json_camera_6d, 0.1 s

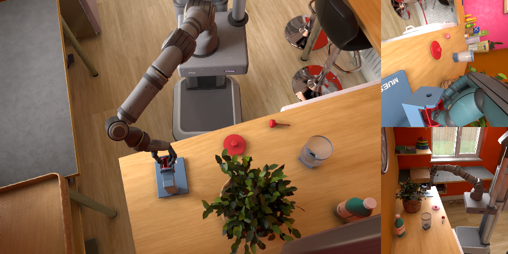R -83 119 1041, 19 79 58, 97 -26 3, 12, tips 13 26 104, 17 49 105, 4 52 105. Camera 1124, -8 -40 -91
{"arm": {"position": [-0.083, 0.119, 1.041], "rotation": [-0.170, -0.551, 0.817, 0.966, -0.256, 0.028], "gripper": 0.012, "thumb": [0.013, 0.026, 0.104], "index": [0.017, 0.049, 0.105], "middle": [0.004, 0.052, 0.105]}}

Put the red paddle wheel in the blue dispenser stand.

{"arm": {"position": [-0.084, 0.112, 1.029], "rotation": [-0.168, -0.559, 0.812, 0.967, -0.252, 0.026], "gripper": 0.014, "thumb": [0.013, 0.025, 0.104], "index": [0.017, 0.051, 0.105], "middle": [0.004, 0.053, 0.105]}}
